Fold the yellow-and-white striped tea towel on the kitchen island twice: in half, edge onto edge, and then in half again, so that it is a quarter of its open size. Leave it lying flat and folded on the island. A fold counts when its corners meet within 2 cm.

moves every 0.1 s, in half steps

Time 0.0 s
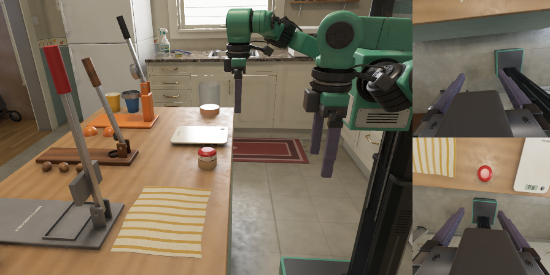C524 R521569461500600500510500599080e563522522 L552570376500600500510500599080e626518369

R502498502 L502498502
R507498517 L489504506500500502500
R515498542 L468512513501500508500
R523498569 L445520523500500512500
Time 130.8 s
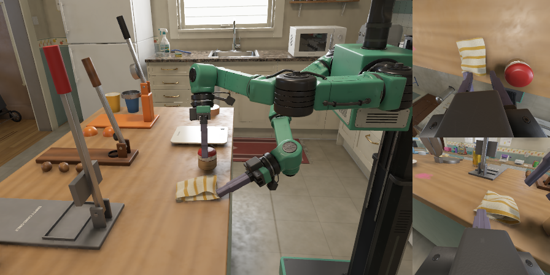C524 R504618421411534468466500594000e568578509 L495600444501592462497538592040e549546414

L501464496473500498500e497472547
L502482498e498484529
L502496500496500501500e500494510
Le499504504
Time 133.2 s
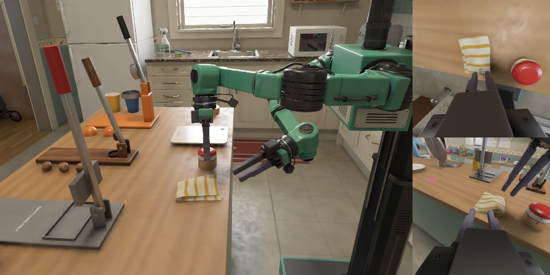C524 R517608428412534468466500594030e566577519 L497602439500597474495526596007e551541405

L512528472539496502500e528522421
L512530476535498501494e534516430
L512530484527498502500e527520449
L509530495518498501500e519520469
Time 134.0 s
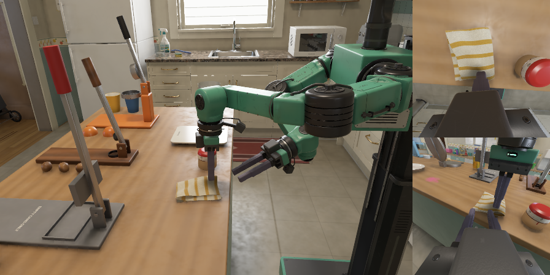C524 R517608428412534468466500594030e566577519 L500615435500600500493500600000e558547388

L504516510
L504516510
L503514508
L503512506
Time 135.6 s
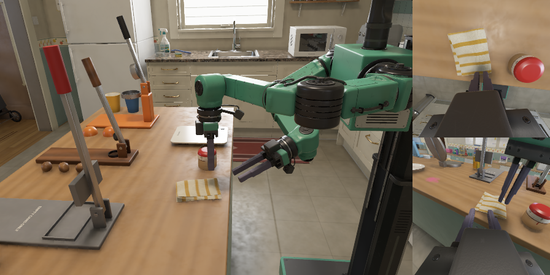C524 R517608428412534468466500594030e566577519 L500606439500599488494512599008e555545394

L502436526467502499500
L500438524467502499540e475468573
L501446520471502498532e482468568
L502458516478502499500e490472554
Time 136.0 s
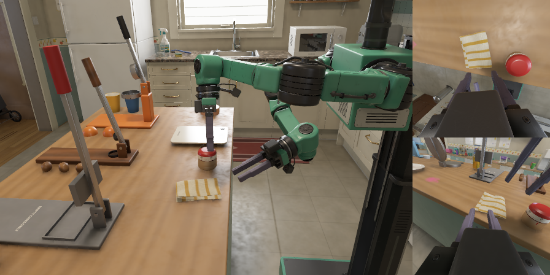C524 R517608428412534468466500594030e566577519 L499594444501594466496534594055e550538408

L503476508488502500500e497480531
Le498494512
hold
hold
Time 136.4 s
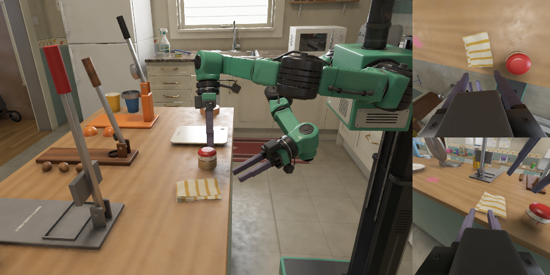C524 R517608428412534468466500594030e566577519 L499592444501593463497537593060e550536412

hold
hold
hold
hold
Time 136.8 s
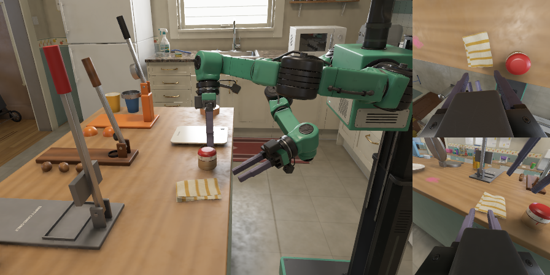C524 R517608428412534468466500594030e566577519 L499592444501593463497537593060e550536412

R516494514503498491518 L510476498502500500507e506476497
R531490528506498485538 L520454497506500499515e514454486
R538486537505498481500 L526440496508500501500e519446481
R540486538507498481540 L527438494506500501505e521452480
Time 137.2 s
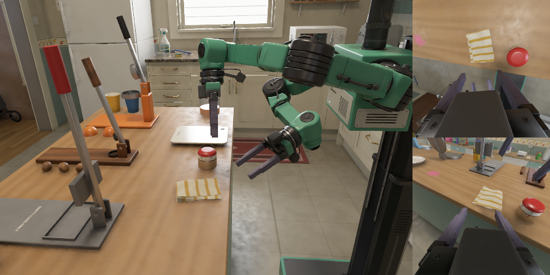C524 R523606434417545467464501593077e565576525 L503583443500594467497533594080e553527408

R535488531507498483513 L524446496506500499500e518462487
R524490525504498487500 L518460497504500499500e515468494
R512496514 L510478498502500500500
R505498505502500498500
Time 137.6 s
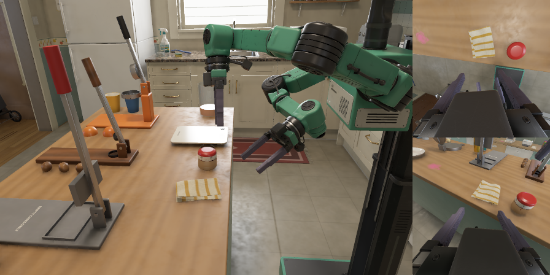C524 R528605438421552468462501593080e565574530 L506576443501595470497530595080e556521406

hold
L502498500
hold
hold
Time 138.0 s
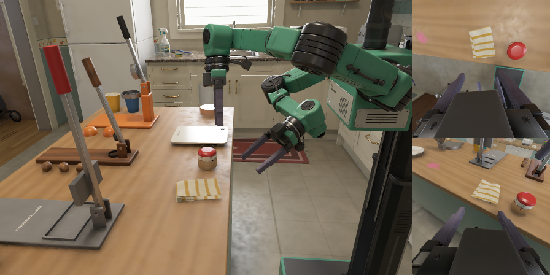C524 R528605438421553468463500593080e565574530 L506575442501595470497530595080e556521406

hold
hold
hold
hold
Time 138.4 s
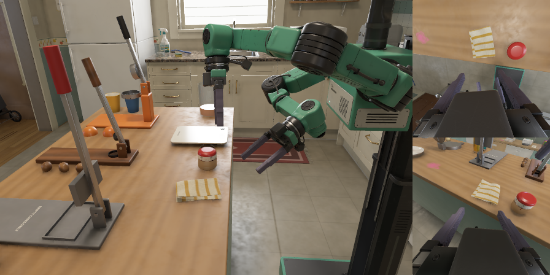C524 R528605438421553468463500593080e565574530 L506575442501595470497530595080e556521406

hold
hold
hold
hold
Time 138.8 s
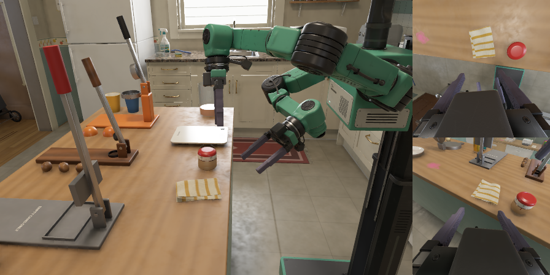C524 R528605438421553468463500593080e565574530 L506575442501595470497530595080e556521406

hold
hold
hold
hold
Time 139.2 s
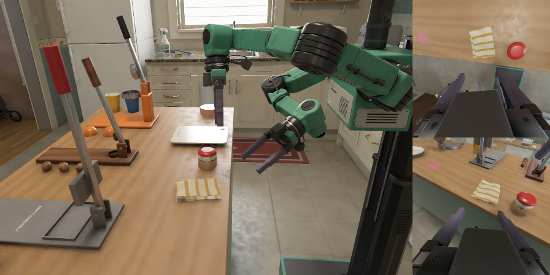C524 R528605438421553468463500593080e565574530 L506575442501595470497530595080e556521406

done
